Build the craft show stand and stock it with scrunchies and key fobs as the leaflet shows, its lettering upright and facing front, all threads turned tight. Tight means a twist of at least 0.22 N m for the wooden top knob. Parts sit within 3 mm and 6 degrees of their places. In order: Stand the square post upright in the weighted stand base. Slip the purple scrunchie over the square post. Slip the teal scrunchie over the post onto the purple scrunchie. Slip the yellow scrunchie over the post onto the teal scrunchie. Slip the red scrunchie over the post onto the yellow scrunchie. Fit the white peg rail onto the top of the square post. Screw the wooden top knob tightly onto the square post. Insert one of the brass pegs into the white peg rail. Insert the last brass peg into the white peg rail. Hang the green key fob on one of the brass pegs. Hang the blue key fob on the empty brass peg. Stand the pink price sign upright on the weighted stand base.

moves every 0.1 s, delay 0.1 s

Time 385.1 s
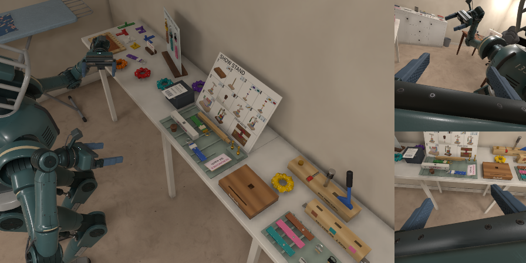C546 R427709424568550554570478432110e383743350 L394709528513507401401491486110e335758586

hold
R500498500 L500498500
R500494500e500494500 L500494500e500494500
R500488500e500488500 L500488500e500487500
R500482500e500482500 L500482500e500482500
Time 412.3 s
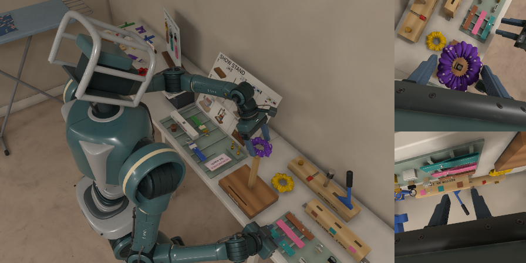C546 R568764381570550551441501581040e455756356 L554721437535589471437500423083e476691495

L499518500
L499523501
L499524501
L499525500
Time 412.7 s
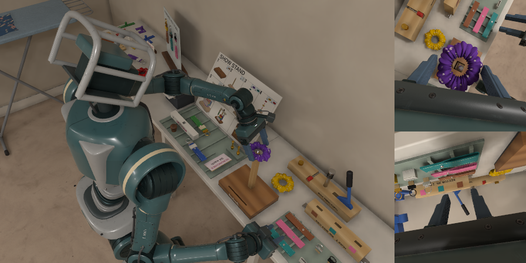C546 R568764381570550551441501581040e455756356 L553730437535589471437500423083e475696496

L501524500499500499500
L501525500495500493500
L501525499490500487500e480537518
L500524500486500484500e474542520
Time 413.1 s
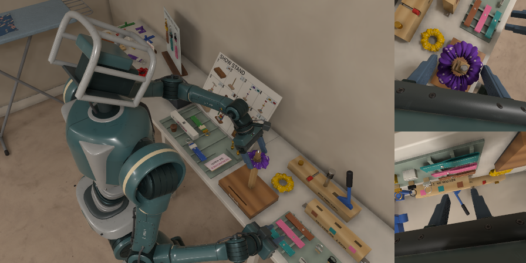C546 R568764381570550551441501581040e455756356 L554741437544583465437500423084e470707501

L500524499486500484500
L500532500490500488500
L500540500495500494500
L499549500499500500496
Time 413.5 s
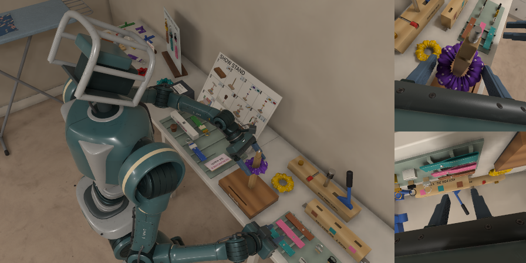C546 R568764381570550551441501581040e455755356 L554753437558566453437501423086e460721505

L500548500
L501536500500499500500
L500531500
L500515500
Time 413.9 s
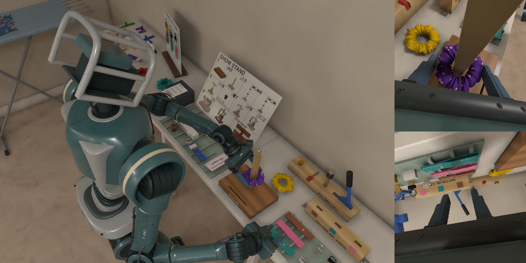C546 R568764381570550551441501581040e455756356 L554770437558567453437500422083e458728501

hold
hold
hold
hold
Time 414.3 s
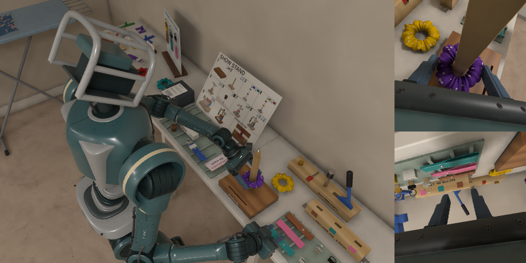C546 R568764381570550551441501581040e455755356 L554772437558567453437500422082e458728501

L500508500
L500515500
L499516500
L500512500500500500528
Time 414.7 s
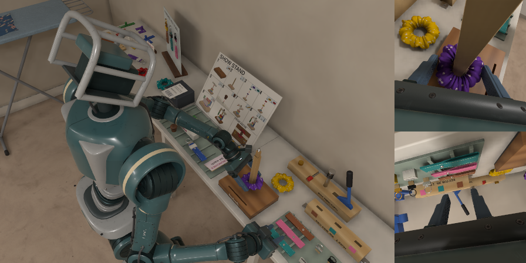C546 R568764381570550551441501581040e455755356 L553777437558567453437500422082e457730499

L500507500
L500503500
hold
hold
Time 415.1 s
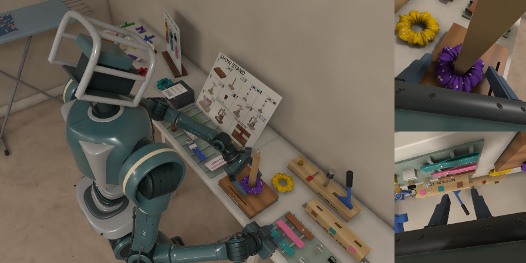C546 R568764381570550551441501581040e455755356 L553779437558567453437500422110e457730499

hold
L498498501
R500501500 L489494509
R500502500 L479491518
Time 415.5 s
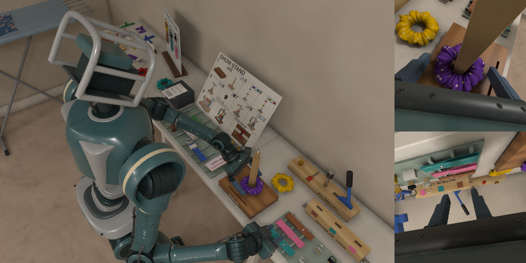C546 R568765381570550551441501581040e455755356 L550777440558567454437500422110e455731501

L470489524500500503500
L463487526500499507500
L455488529501497513500
L449490532502496518500
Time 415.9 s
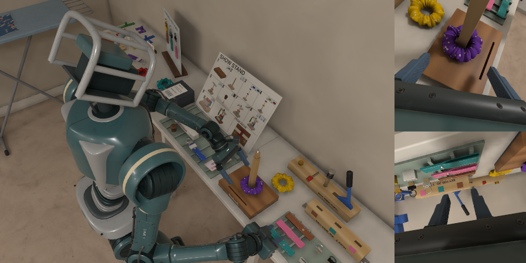C546 R568765381570550551441501581040e454755356 L535772450552573455439494421110e444729516

L449489534502495518500
L450488536501494515500
L452489539499493512500
L455489541499492509500
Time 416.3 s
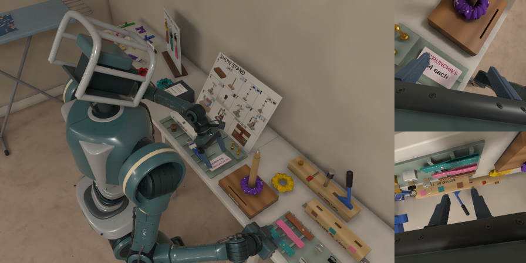C546 R568765381570550551441501581040e454755356 L513767467538584461450483415110e430723530

L457489541499492507500
L458489543499491505500
L460490544499491504500e449477519
L460490545499491504500e448473515
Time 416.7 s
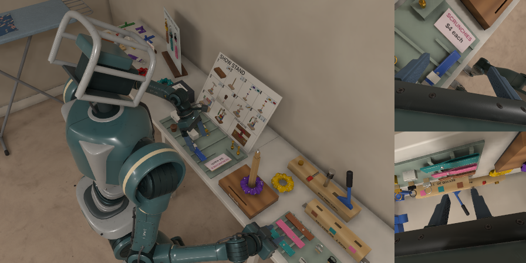C546 R568765381570550551441501581040e455756356 L495762485537586465463478410110e408715539

L462490547499490503500
L463491547499490502500
L464492548500491501500
L465494550500491500500
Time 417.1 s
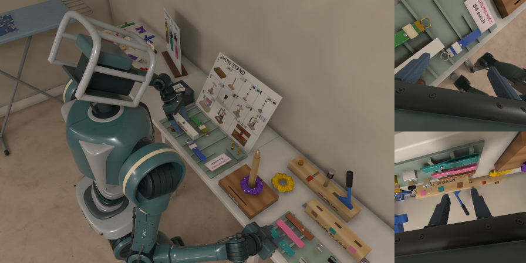C546 R568765381570550551441501581040e455756356 L478758507539587470478477405110e384702542

L468495550500491499500
L469496552501491498500
L470497553501491497500
L472498554501492496500
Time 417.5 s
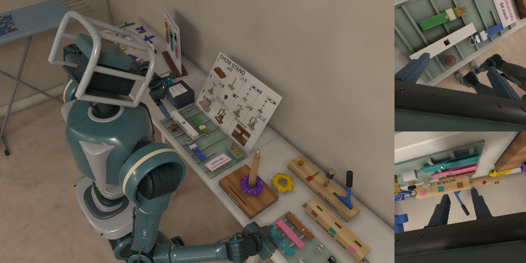C546 R568765381570550551441501581040e455756356 L464755530546586476490478403110e367689537

L474501555502492495500
L475503555502492494500
L477505556502493493500
L480506556503494492500
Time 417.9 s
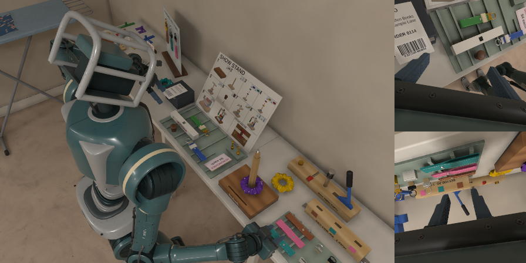C546 R568765381570550551441501581040e455756356 L453756554556581484500481402110e360682533

L482508558504493492500
L483511558504493493500
L486514559505492493500
L490516559505490495500
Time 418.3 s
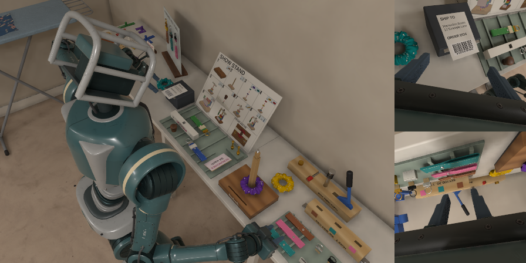C546 R568765381570550551441501581040e455756356 L446761580566575495509486401110e363686535

L495519558507487499500
L499521556508484502500
L503518545507485503500e521516508
L504513533506488504500
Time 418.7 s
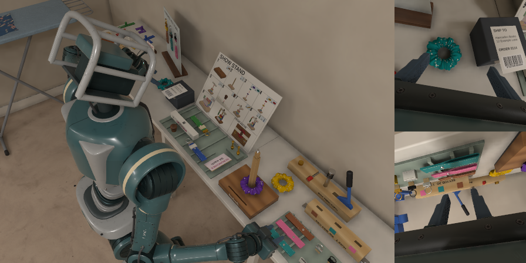C546 R568765381570550551441501581040e455756356 L444769604564575516529496404110e372695539

L504507517504493503500
L502503505502497501500
hold
hold
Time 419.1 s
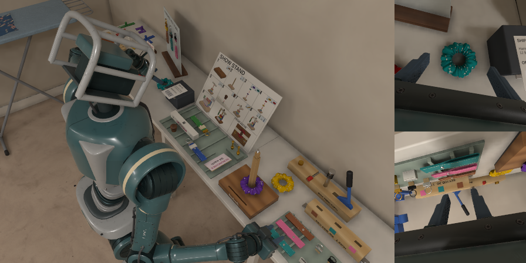C546 R568765381570550551441501581040e455756356 L445771608561575524536500407110e374696540

hold
hold
L500500499
hold
L500500499
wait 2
L506511502
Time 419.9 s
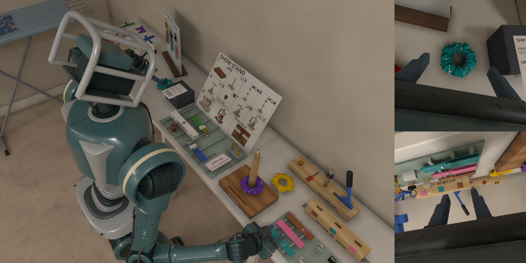C546 R568765381570550551441501581040e455756356 L445771608561575524535500407110e374696539

L512521505
L514525505
L512524505
L510521504
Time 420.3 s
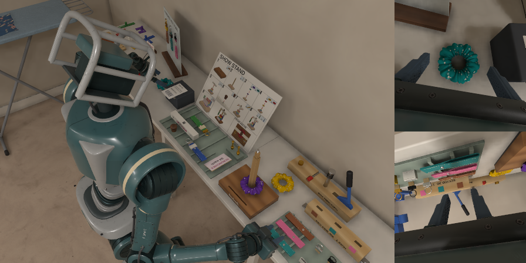C546 R568765381570550551441501581040e455756356 L450780610561575523535500406110e382704541

L508517503
L504509502
L501503500
L500500500
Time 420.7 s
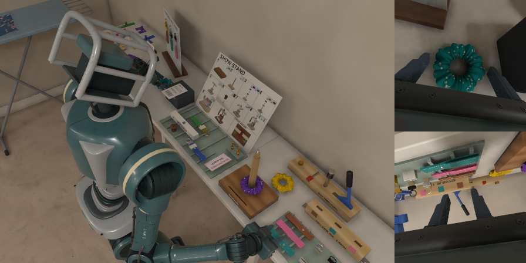C546 R568765381570550551441501581040e455756356 L452786611561575523535500406110e387708540

L500500500500500500473
hold
hold
hold
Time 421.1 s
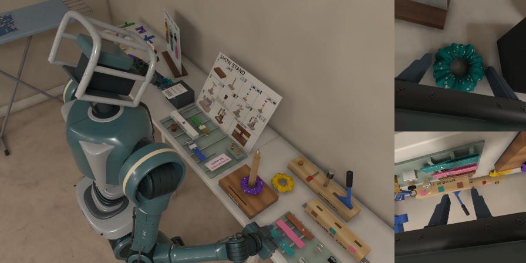C546 R568765381570550551441501581040e455756356 L452786611561575523535500406094e387708540

hold
hold
L500498500
L500490500
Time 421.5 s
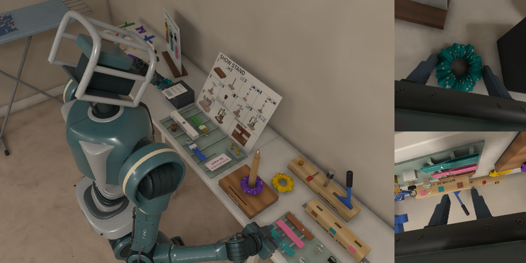C546 R568765381570550551441501581040e454756356 L452786611561575523535500406084e387708540

L500481501
L500477500
L500479500
L500488500
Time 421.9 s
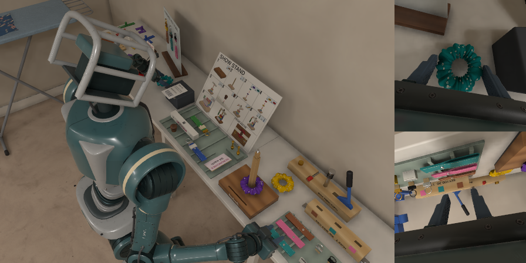C546 R568765381570550551441501581040e455756356 L452778611561575524536500407083e383702541

L500496500
hold
hold
L503487494500501500500
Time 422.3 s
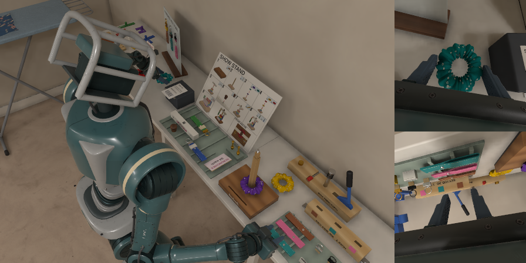C546 R568765381570550551441501581040e455756356 L452776611561575523535500406083e382702541

L507471488500502500500
L510458483500504500500
L513450479499505500500
L514446477499505500500
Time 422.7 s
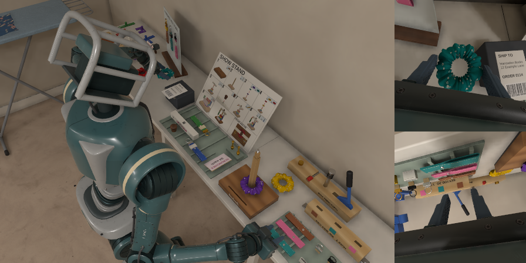C546 R568765381570550551441501581040e455756356 L457759604562576520531500405084e375693540

L514447476500505500500
L515448474500506500500
L517450473500506500500
L519450470500507500500
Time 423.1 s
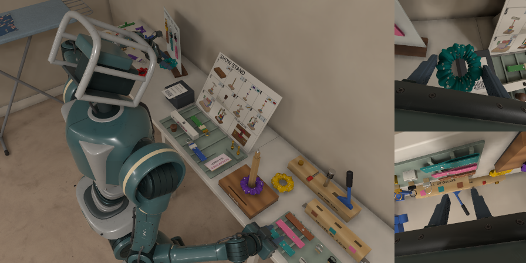C546 R568765381570550551441501581040e455756356 L463735593564576515523501403083e369686539

L520453467499508500500
L521457465499508500500
L523461462500508500500
L525465458500509500500
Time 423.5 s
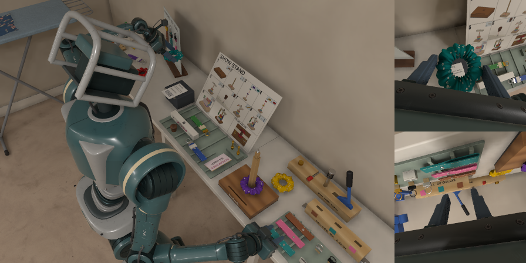C546 R568765381570550551441501581040e455756356 L473716577565576508511500401083e371685539

L527470454500510500500
L529478451500511500500e517498508
L530486450499511500500e521496509
R500501500 L530493449499512500500e524500508
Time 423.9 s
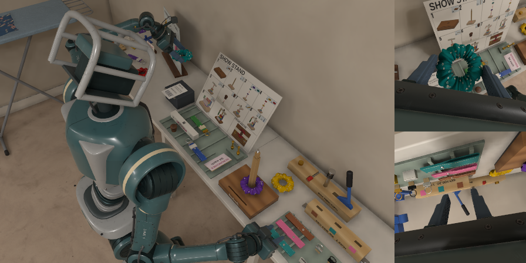C546 R568765381570550551441501581040e454755356 L485705556565576497496500400083e379684543

L530499448500512500500
L531505447500511499500
L531509447500511499500
L530511448500512500500
